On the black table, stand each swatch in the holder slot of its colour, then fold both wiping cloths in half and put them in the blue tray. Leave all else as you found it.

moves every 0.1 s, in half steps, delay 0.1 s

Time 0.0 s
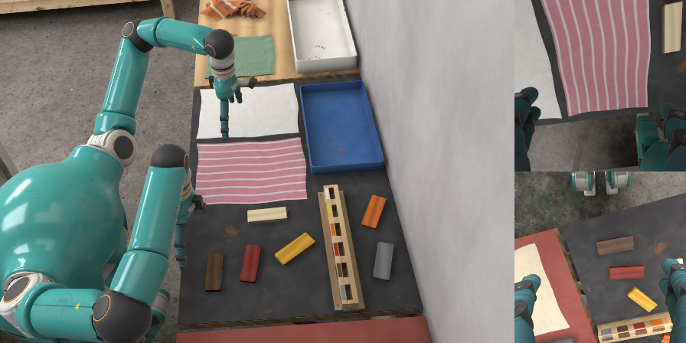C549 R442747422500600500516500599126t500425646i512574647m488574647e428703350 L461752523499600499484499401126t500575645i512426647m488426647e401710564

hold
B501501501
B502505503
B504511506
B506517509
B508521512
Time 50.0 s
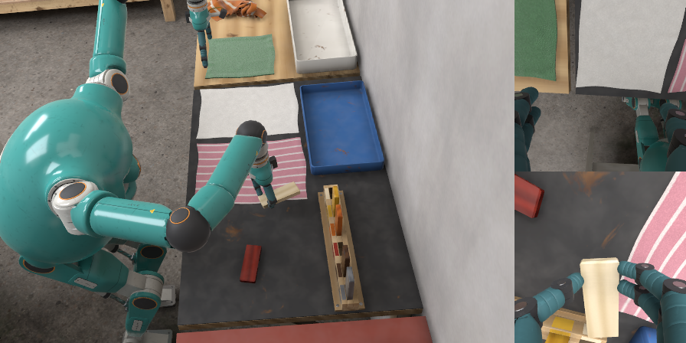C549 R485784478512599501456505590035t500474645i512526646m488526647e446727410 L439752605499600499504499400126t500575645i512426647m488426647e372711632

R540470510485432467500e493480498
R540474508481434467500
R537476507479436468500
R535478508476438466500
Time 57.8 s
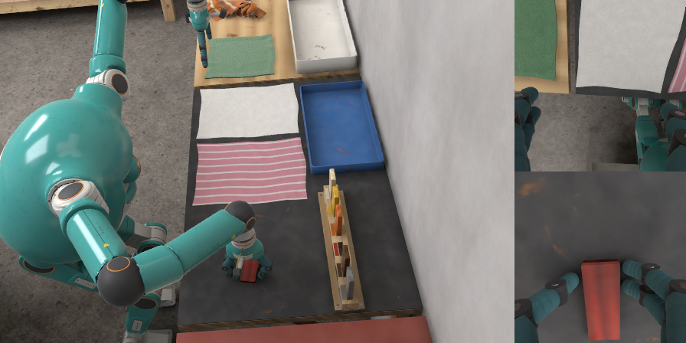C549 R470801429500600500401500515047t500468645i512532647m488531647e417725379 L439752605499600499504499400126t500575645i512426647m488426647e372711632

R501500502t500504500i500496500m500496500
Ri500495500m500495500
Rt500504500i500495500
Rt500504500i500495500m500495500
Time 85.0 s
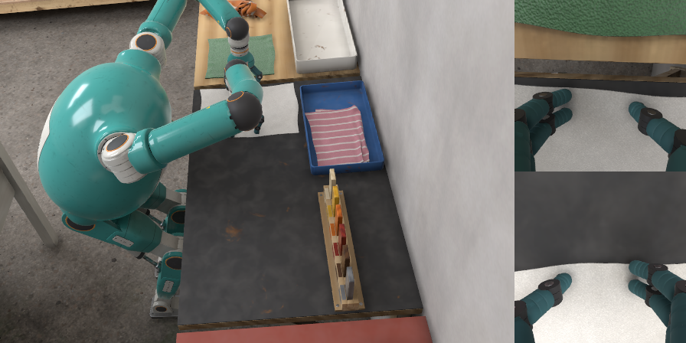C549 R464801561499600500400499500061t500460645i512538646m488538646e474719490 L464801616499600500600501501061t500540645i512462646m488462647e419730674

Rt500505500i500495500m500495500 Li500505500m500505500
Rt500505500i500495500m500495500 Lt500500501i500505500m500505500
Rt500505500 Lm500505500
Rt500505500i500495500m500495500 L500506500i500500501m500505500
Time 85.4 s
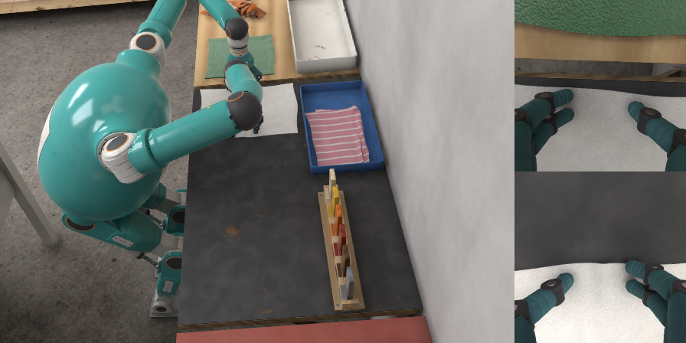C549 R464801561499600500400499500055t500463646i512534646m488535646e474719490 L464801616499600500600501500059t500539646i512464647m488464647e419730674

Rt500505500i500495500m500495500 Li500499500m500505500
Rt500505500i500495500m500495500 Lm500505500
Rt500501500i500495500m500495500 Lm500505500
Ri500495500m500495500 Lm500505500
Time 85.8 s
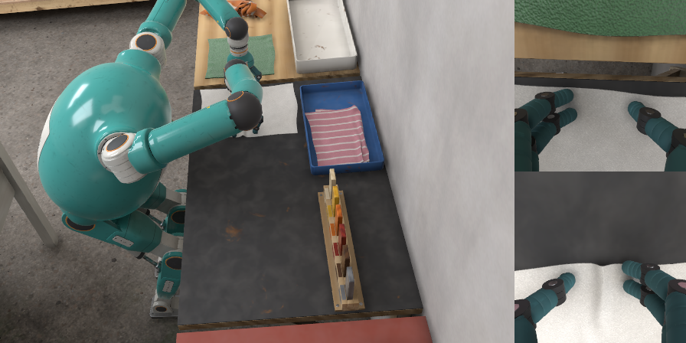C549 R464801561499600500400499500051t500464646i512531647m488532647e474719490 L464801616499600500600501501057t500539646i512463647m488467647e419730674

R499506498i500495500m500495500
Rt500501500i500495500m500495500
Rt500501500i500495500m500495500 Lm500506499
Ri500495500m500495500
Rt500501500i500494500m500494500
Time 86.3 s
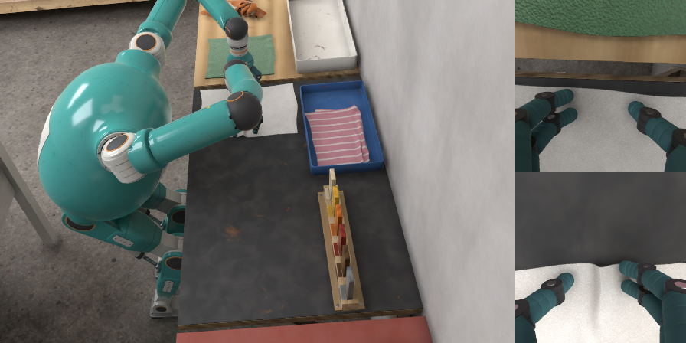C549 R464801561499600500400499499050t500462646i512528647m488530647e474719490 L464801616499600500600501501057t500539646i512464646m488468647e419730674

Lm500505500
Ri500499499m500494499 L500506500m500504500
Rm500494499 Lm500504500
Rm500494500 Lm500504500
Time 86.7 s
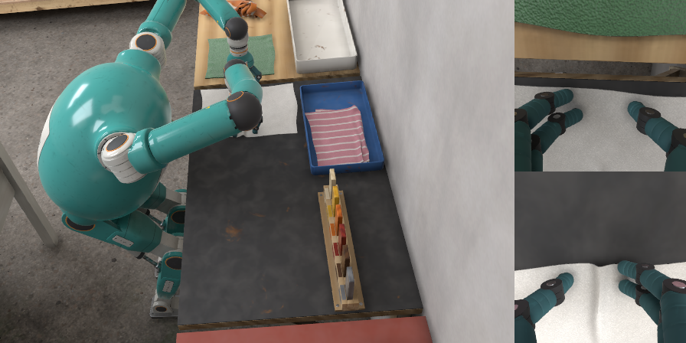C549 R464801561498600500400498499048t500462646i512527647m488527647e474719490 L464801616499600500600501501053t500539646i512463646m488474646e419730674

Lm500504500
Rm500499499 Lm500504500
Rt500508498i500495499m500494498 Lm500504500
Rt500514497i500491498m500490497 Lm500504500
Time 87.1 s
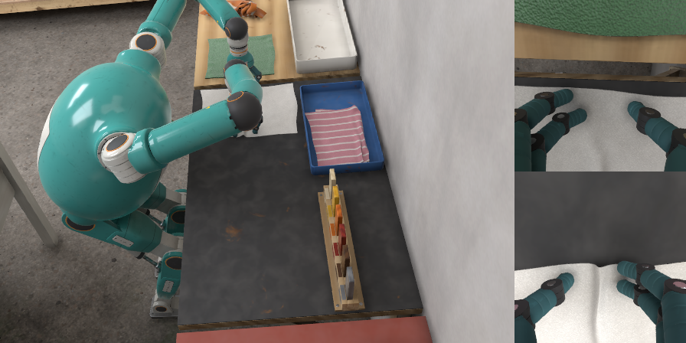C549 R464801561499600500400499499047t500463646i512526646m488526647e474719490 L464801616499600500600501501051t500539646i512463646m488479646e419730674

Rt500518496i500488497m500487497 Lm500504500
Rt500516496i500489497m500489497 Lm500504500
R498502501500500500500t500512497i500491498m500491498 L500506500498500501500m500505500
R500502500501500497500t500508499i500492499m500492499 L500508500499500498500m500505500
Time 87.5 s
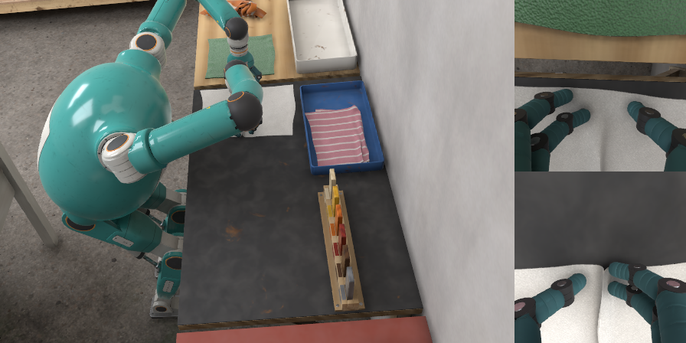C549 R464801561499600500400499500019t500479642i512515644m488514644e474719490 L464801616499600500600501501049t500539646i512463646m488483646e419730674

Rt500506499i500493499m500493499 Lm500505500
Rt500505499i500494499m500494499 L500506500t500497499i500502500m500502499
R503498501t500505499i500495499m500494499 Lt500490498i500506500m500506498
Rt500504500i500496500 Lt500483497i500511499m500510496
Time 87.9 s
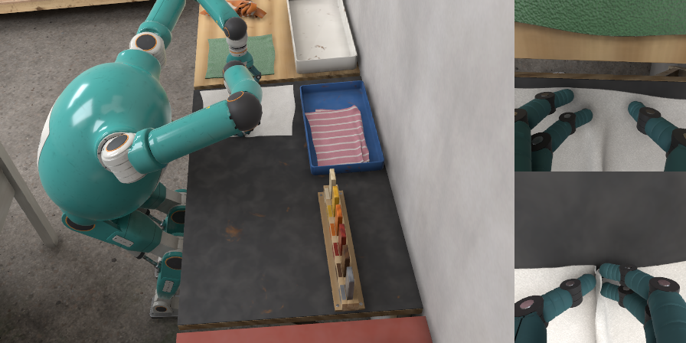C549 R464801561500600500400500499002t500487640i512507642m488506642e474719490 L464801616500600500600500500048t500539646i512464646m488485647e418730674

Rt500504500i500496500m500495499 Lt500483496i500514498m500512496
Rt500505499i500495500m500494499 Lt500486497i500515498m500510497
Rt500506499i500495499 Lt500491498i500516498m500509498
Rt500506498i500494498m500493498 Lt500493499i500514498m500507499
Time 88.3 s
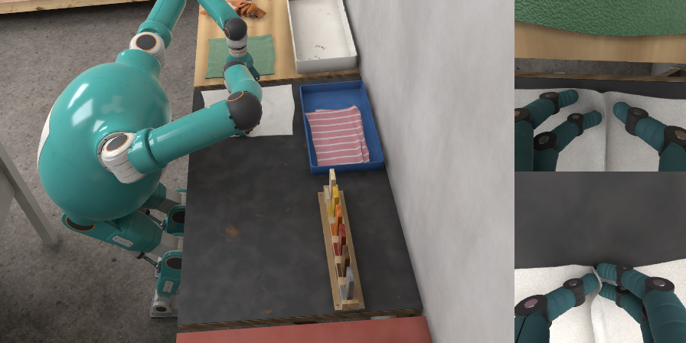C549 R464801561500600500400500500000t500489641i512504643m488504643e474719490 L463802616499600500600501500020t500521642i512470645m488496642e419730674

Rt500507498i500494498m500493498 Lt500502504i500495502m500496505
Rt500507497i500493498m500492497 L503500501500500500500t500503504m500496505
Rt500508497 L503500501t500502503m500498503
Rm500492497 Lt500498501m500502501
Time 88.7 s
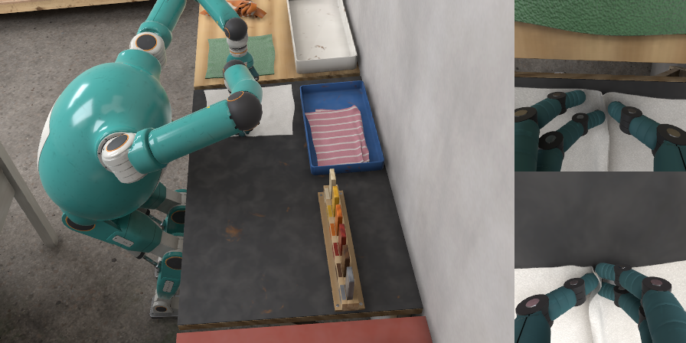C549 R464801561500600500400500500000t500489642i512503644m488503644e474719490 L464802616500600500600500500014t500517644i512475645m488498646e419730674

Rt500509497i500493497 L500504500t500497501
Rm500491497 Lt500496501
Lt500496500m500502500
Rt500510496i500492497m500491496 Lt500494500
Lt500494499
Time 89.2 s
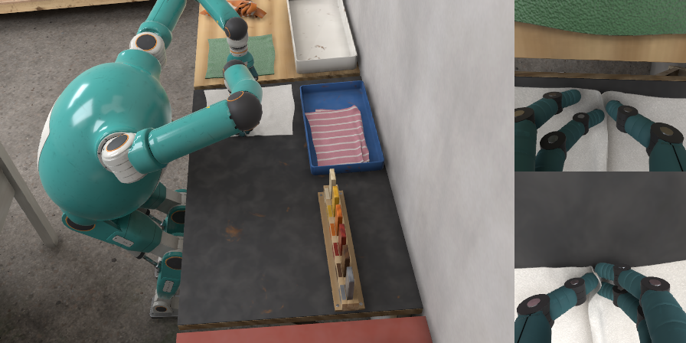C549 R464801561500600500400500499000t500489643i512503644m488502645e474719490 L464801616500600500600500500013t500514646i512471646m488498647e419730674

Rm500491496 Lt500494500m500501500
Ri500492496m500490496 L500508500499500503500t500494499
Lt500497499i500501500m500503499
L498508501t500491496i500507499m500508497
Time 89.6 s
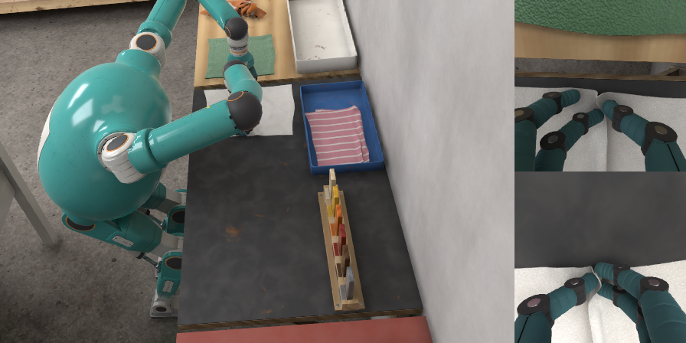C549 R464801561500600500400500500000t500489643i512502645m488502645e474719490 L464801616500600500600500500010t500510646i512471646m488497647e419730674

Rt500511495i500491496 Lt500486493i500512498m500513494
L498506501t500483491i500513497m500515493
Lt500484492
hold
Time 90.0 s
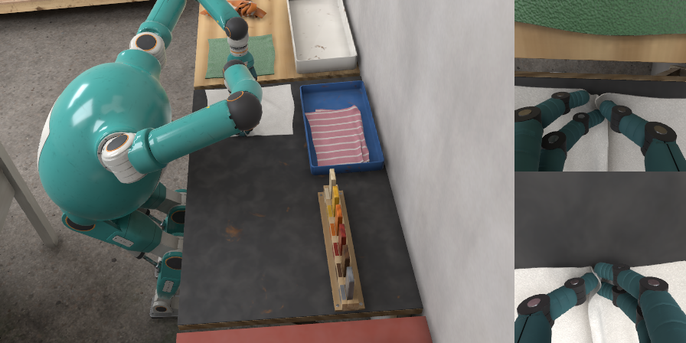C549 R464801561500600500400500499000t500489643i512502645m488502645e474719490 L464801616499600500600501500000t500507644i512482644m488498647e419730674

hold
R500502500 L500502500t500486493
R500498500 L500500500
Li500501500
R500498500 L498498501i500502500
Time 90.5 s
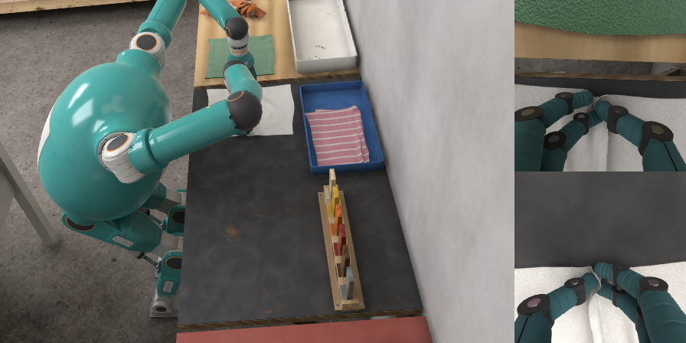C549 R464800561500600500400500500000t500489643i512502645m488502645e474719490 L464801616499600499600501500000t500503643i512485644m488498647e419730674

R500488500 L498488501t500490495
R500476500 L500476500
R501460502e490476497 L502462499i500501500
R503450503499500503500e488470496 L501450497t500492496i500501500
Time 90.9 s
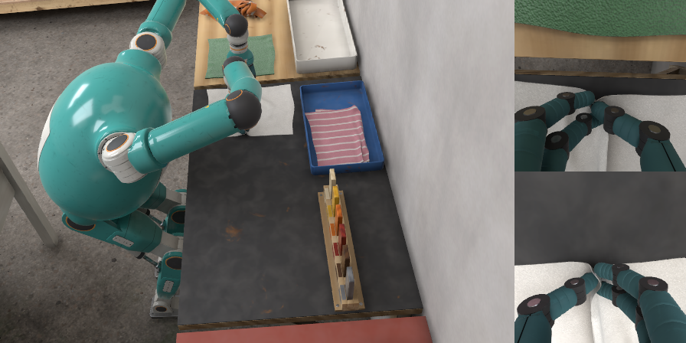C549 R464797561500600500400500499000t500489643i512502645m488501645e473718490 L464798615499600500600501500000t500499642i512486643m488501646e418729674

R503444503 L501444497
R501450502 L501450497
R500470500 L499470498t500492496i500501500
L500490500
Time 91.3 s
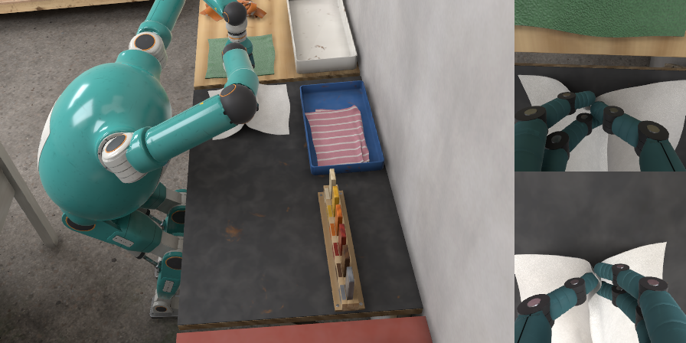C549 R464786561499600500400499499000t500489643i512502645m488501645e471712489 L464787615499600500600501500000t500498642i512487644m488502646e417727674

hold
Lt500492496
Li500501499
R504490500 L504492499i500502499
R512470497 L512472497e509490494
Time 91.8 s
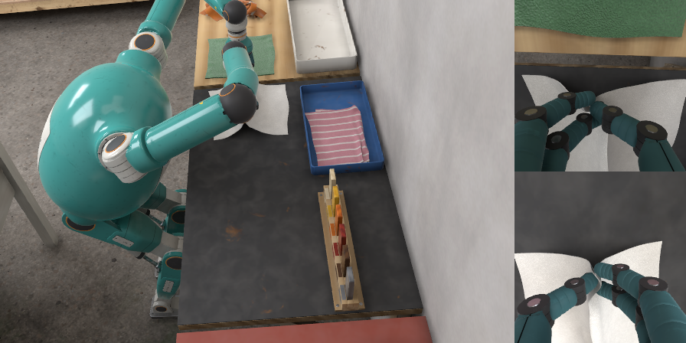C549 R464786561499600500400499499000t500489643i512502645m488501645e471712488 L464786615499600500600501500000t500498642i512487644m488502646e417727674

R523450493 L523450493e521484488
R537434485 L536434488
R549430477 L548430479
R556430467499500498500e489480466 L554430468501498497500
